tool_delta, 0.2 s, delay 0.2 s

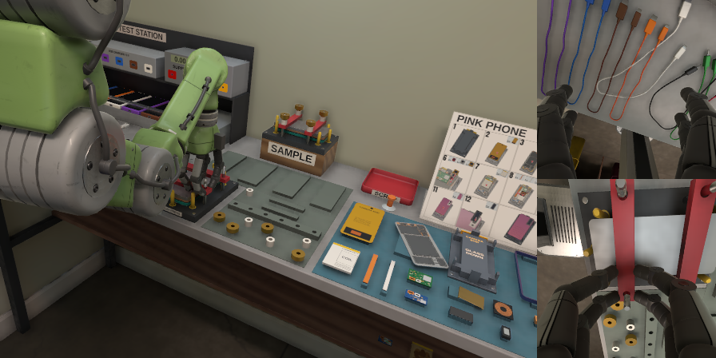R -103 440 774, 0 100 0, 45 0 89, 16, tips 18 -16 146, 18 16 146, -18 16 146, -18 -16 146. L -529 352 1074, 0 100 0, 100 0 -5, 126, tips 18 74 147, 18 -74 147, -18 -74 147, -18 74 147. Base. Camera 498, 5 46 88, 99 -11 0

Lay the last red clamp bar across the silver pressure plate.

R500499502500500500485t500515493i500478490m500479491r500522490 L500500500 B500500500
